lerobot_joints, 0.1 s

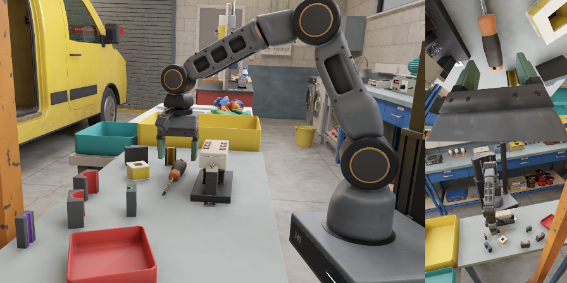R joints 27 18 101 1 61 -102, 456 -199 51, 0 1 -100, 96 -26 -1, 72. Torso joints 375. Base. Camera 535 723 298, -17 -96 -22, -98 17 4
{"j1.pos": 26.9, "j2.pos": 18.5, "j3.pos": 101.1, "j4.pos": 0.6, "j5.pos": 60.8, "j6.pos": -101.9, "grip.pos": 76, "t1.pos": 374.8, "forward.pos": 0.0, "left.pos": 0.0, "turn_left.pos": 0.0}

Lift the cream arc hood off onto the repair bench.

{"j1.pos": 26.6, "j2.pos": 14.9, "j3.pos": 97.3, "j4.pos": 0.6, "j5.pos": 68.3, "j6.pos": -101.5, "grip.pos": 76, "t1.pos": 374.8, "forward.pos": 0.0, "left.pos": 0.0, "turn_left.pos": 0.0}
